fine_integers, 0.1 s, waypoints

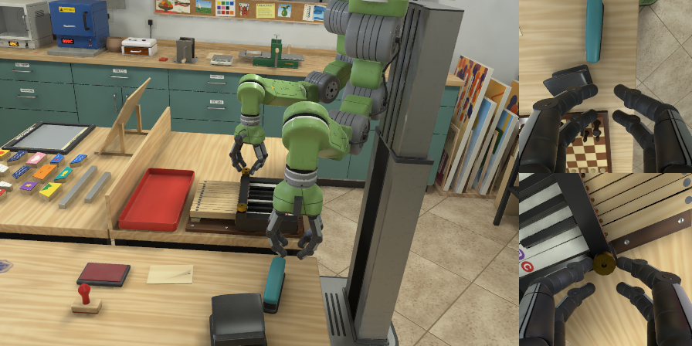R 374 54 86, 0 0 -100, 93 -36 0, 26, tips 19 -21 147, 18 21 147, -18 22 147, -18 -22 147. L 264 585 172, 0 0 -100, -100 10 0, 18, tips 19 17 147, 18 -17 146, -18 -17 146, -18 17 146. Base. Camera 345 1278 677, -1 -90 -45, -100 -2 6
37363,5419,8637,-25892,-17774,33,2620,1853,-2122,14697,1842,2098,14700,-1842,2166,14652,-1842,-2176,14675,26425,58486,17173,21109,-23243,2,1843,1856,1725,14655,1842,-1717,14629,-1842,-1740,14630,-1842,1730,14610,0,0,0

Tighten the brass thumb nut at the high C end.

37565,5278,8636,-24901,-19150,46,741,1864,-735,14173,1842,259,13976,-1842,424,14004,-1842,-386,14026,26482,58465,17170,21042,-23351,2,1841,1856,1760,14648,1842,-1769,14621,-1842,-1740,14622,-1842,1810,14635,53,-23,-3
